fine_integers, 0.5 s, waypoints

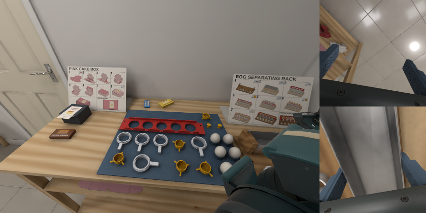R 71 -771 67, 0 0 -100, 82 -58 0, 85. L 314 474 207, 0 0 -100, 0 100 0, 110. Base. Head -31 35. Camera 105 -45 510, 70 -41 -58, -51 -86 0
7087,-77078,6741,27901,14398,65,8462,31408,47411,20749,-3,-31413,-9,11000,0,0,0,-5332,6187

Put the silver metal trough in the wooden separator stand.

7110,-77125,6548,27952,14516,-16,10010,31395,47435,20750,2,-31411,-2,11000,-34,2,-2,-5328,6187
